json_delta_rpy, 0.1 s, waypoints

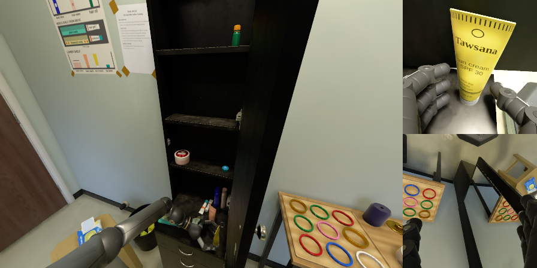R 279 -242 626, 21 31 -93, -44 87 20, 126, tips 0 -75 145, 23 74 147, 0 74 147, -23 74 147. L 537 82 41, 4 -88 -47, -100 -5 -1, 53, tips 0 36 145, 23 -34 146, 0 -34 147, -23 -34 147. Base. Head 17 25. Camera 141 27 816, 86 27 -43, 30 -95 0

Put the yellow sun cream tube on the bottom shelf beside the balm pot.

{"right": {"position": {"x": 0.1, "y": -0.4, "z": -0.1}, "rotation": {"roll": 0.1, "pitch": 0.0, "yaw": 0.0}}, "left": {"position": {"x": 0.2, "y": 0.1, "z": 0.2}, "rotation": {"roll": -0.4, "pitch": 0.2, "yaw": 0.2}, "grip": 0.22, "thumb": {"thumb_x": 0.0, "thumb_y": -13.8, "thumb_z": 0.1}, "index": {"index_x": 0.0, "index_y": 13.7, "index_z": 0.1}, "middle": {"middle_x": 0.0, "middle_y": 14.5, "middle_z": 0.1}, "ring": {"ring_x": 0.0, "ring_y": 14.2, "ring_z": 0.1}}, "base": {"forward": 0.1, "left": -0.4, "turn_left": 0.0}, "head": {"pan": 0.4, "tilt": -0.4}}
